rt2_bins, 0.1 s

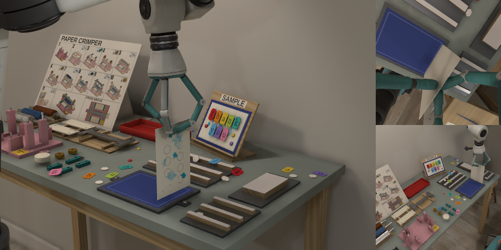R 429 -87 141, 1 -13 -99, 6 -99 13, 0, tips 0 -6 167, 5 4 168, -6 4 167. Base. Camera -344 -830 510, 71 64 -29, 67 -74 0

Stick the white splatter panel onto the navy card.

0 128 128 126 128 128 128 255 128 128 128 128 128 128 128 128 128 128 128 128
